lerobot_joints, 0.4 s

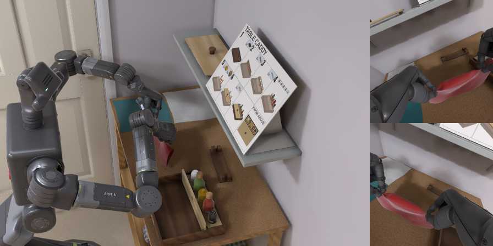R joints 71 9 -61 103 36 -94 79, 489 86 165, -1 31 -95, 100 1 0, 0, tips 16 37 124, 17 50 125, 6 45 63, -10 43 56, -22 42 51. L joints 79 69 -70 117 -110 62 -123, 488 245 163, 0 -31 -95, -100 -1 0, 0, tips 15 -37 126, 17 -52 126, 6 -45 63, -10 -43 56, -22 -42 51. Torso joints 256. Base. Camera 142 -1325 1468, 22 73 -64, 96 -28 2
{"right_j1.pos": 70.6, "right_j2.pos": 9.0, "right_j3.pos": -61.0, "right_j4.pos": 103.1, "right_j5.pos": 36.0, "right_j6.pos": -94.2, "right_j7.pos": 78.8, "right_grip.pos": 0, "right_thumb_x.pos": 15.9, "right_thumb_y.pos": 36.6, "right_thumb_z.pos": 123.9, "right_index_x.pos": 16.7, "right_index_y.pos": 50.5, "right_index_z.pos": 125.3, "right_middle_x.pos": 6.4, "right_middle_y.pos": 44.7, "right_middle_z.pos": 62.7, "right_ring_x.pos": -10.3, "right_ring_y.pos": 43.4, "right_ring_z.pos": 56.2, "right_little_x.pos": -22.1, "right_little_y.pos": 41.8, "right_little_z.pos": 51.1, "left_j1.pos": 79.1, "left_j2.pos": 69.0, "left_j3.pos": -69.7, "left_j4.pos": 117.2, "left_j5.pos": -110.4, "left_j6.pos": 61.8, "left_j7.pos": -122.8, "left_grip.pos": 0, "left_thumb_x.pos": 15.1, "left_thumb_y.pos": -37.1, "left_thumb_z.pos": 125.8, "left_index_x.pos": 16.5, "left_index_y.pos": -51.7, "left_index_z.pos": 125.6, "left_middle_x.pos": 6.1, "left_middle_y.pos": -45.1, "left_middle_z.pos": 63.2, "left_ring_x.pos": -10.4, "left_ring_y.pos": -42.6, "left_ring_z.pos": 56.3, "left_little_x.pos": -21.9, "left_little_y.pos": -41.6, "left_little_z.pos": 51.3, "t1.pos": 255.6, "forward.pos": 0.0, "left.pos": 0.0, "turn_left.pos": 0.0}

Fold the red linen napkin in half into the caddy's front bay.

{"right_j1.pos": 71.3, "right_j2.pos": 9.4, "right_j3.pos": -61.6, "right_j4.pos": 103.5, "right_j5.pos": 36.5, "right_j6.pos": -93.8, "right_j7.pos": 79.6, "right_grip.pos": 0, "right_thumb_x.pos": 17.1, "right_thumb_y.pos": 55.4, "right_thumb_z.pos": 116.6, "right_index_x.pos": 20.8, "right_index_y.pos": 29.9, "right_index_z.pos": 115.8, "right_middle_x.pos": 6.4, "right_middle_y.pos": 45.2, "right_middle_z.pos": 62.2, "right_ring_x.pos": -10.7, "right_ring_y.pos": 42.9, "right_ring_z.pos": 55.6, "right_little_x.pos": -21.7, "right_little_y.pos": 41.7, "right_little_z.pos": 51.2, "left_j1.pos": 81.5, "left_j2.pos": 69.2, "left_j3.pos": -72.1, "left_j4.pos": 117.3, "left_j5.pos": -109.9, "left_j6.pos": 61.3, "left_j7.pos": -122.4, "left_grip.pos": 0, "left_thumb_x.pos": 15.4, "left_thumb_y.pos": -51.0, "left_thumb_z.pos": 121.6, "left_index_x.pos": 18.0, "left_index_y.pos": -42.2, "left_index_z.pos": 122.9, "left_middle_x.pos": 6.1, "left_middle_y.pos": -44.5, "left_middle_z.pos": 62.9, "left_ring_x.pos": -10.6, "left_ring_y.pos": -42.9, "left_ring_z.pos": 56.2, "left_little_x.pos": -21.1, "left_little_y.pos": -40.8, "left_little_z.pos": 51.9, "t1.pos": 255.5, "forward.pos": 0.1, "left.pos": 0.1, "turn_left.pos": 0.0}
